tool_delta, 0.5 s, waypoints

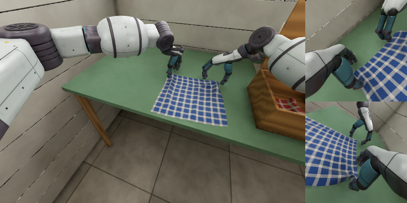R 342 406 570, 0 100 -1, -81 0 59, 75, tips 21 10 153, 30 105 154, 6 106 154. L 123 407 652, 0 100 -1, -55 -1 -84, 75, tips 21 -10 153, 30 -106 155, 6 -106 154. Base. Camera 441, 0 72 69, 100 0 0

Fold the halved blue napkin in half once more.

R483505455500499500499t500500500i500500500m500500500 L496482492500500501499t500500500i500500500m500500500 B500500500
